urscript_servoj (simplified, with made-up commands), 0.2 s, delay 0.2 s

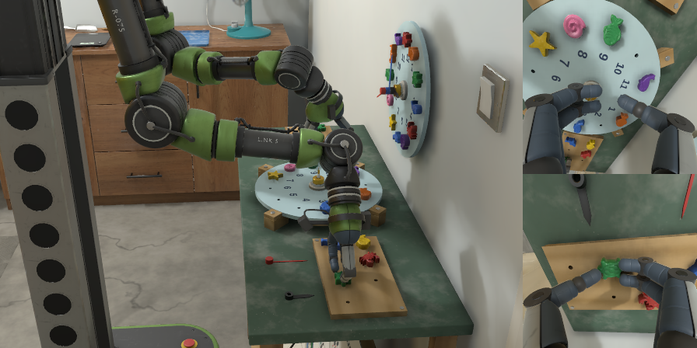R joints 6 6 78 -44 -82 -89, 490 -347 24, 0 -6 -100, 1 100 -6, 22, tips 0 -20 129, 12 19 131, -12 19 131. L joints -30 4 93 -33 -68 -129, 518 36 106, 7 2 -100, 96 28 7, 20, tips 0 19 130, 12 -18 131, -12 -18 131. Torso joints 746. Base. Camera 277 -1315 728, 6 89 -44, 100 -7 -1
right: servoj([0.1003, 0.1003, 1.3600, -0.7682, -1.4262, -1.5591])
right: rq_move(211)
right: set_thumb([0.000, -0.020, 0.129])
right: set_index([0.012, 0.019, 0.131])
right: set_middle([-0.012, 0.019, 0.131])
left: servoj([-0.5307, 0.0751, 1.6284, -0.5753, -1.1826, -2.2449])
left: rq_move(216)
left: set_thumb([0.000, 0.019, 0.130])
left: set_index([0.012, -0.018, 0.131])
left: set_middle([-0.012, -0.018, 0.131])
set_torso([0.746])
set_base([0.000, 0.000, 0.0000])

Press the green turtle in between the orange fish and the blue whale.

right: servoj([0.0333, 0.0966, 1.4631, -0.7636, -1.5440, -1.5798])
right: rq_move(241)
right: set_thumb([0.000, -0.011, 0.125])
right: set_index([0.012, 0.012, 0.128])
right: set_middle([-0.012, 0.013, 0.129])
left: servoj([-0.2817, 0.0264, 1.6763, -0.5454, -1.1447, -2.3095])
left: set_thumb([0.000, 0.018, 0.130])
set_base([0.000, 0.000, 0.0001])
